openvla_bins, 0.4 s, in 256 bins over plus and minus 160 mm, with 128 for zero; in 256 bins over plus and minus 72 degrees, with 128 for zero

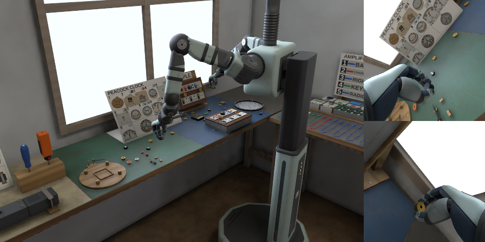R 226 -249 2327, 1 91 40, -68 -29 68, 16, tips 13 24 104, 20 54 105, 5 51 105, -9 34 50. L -103 76 1558, 2 92 40, 68 28 -68, 11, tips 13 -27 104, 19 -49 105, 5 -51 105, -8 -36 47. Base. Camera 800, -2 -92 -40

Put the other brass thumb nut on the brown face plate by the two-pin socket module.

128 118 124 128 128 128 3 127 129 128 128 128 128 128 128 128 128 129 126 128 128 128 128 128 128 0 128 128 128 128 128 128 128 128 128 128 128 128 128 128 128
